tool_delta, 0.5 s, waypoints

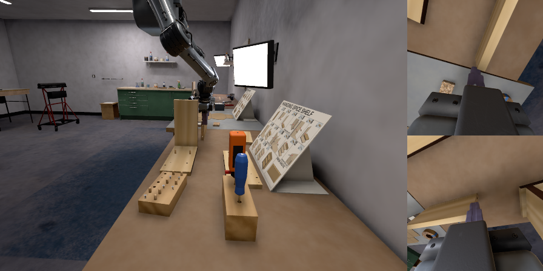R 12 252 1129, 2 99 17, -25 17 -95, 0. L 32 253 1397, -2 99 -17, -100 -3 -9, 0. Base. Camera 1227, 1 28 96, 100 -2 0

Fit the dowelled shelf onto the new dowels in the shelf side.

R497502500501500500500 L499503499500501500500 B500500500
